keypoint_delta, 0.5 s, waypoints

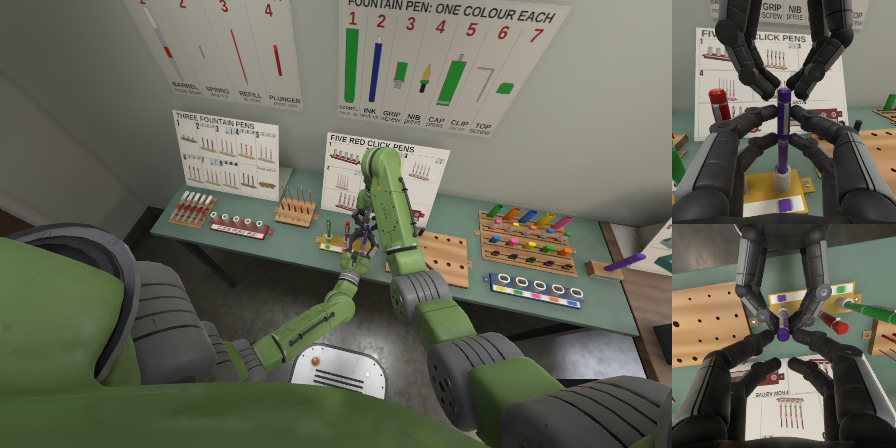R 107 692 429, 0 100 0, -94 0 33, 19, tips 18 -18 146, 18 17 146, -18 12 144, -18 -11 144. L 100 738 407, 36 2 93, 93 0 -36, 11, tips 19 13 146, 18 -14 146, -18 -14 146, -18 13 146. Base. Camera 840, 0 86 52, 100 0 0

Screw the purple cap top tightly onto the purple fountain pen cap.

R481500496497499543506499458t500499500i500501500m500507502r500492502 L500500500490500504510500496t500494498i500508497m500507498r500491497 B500500500
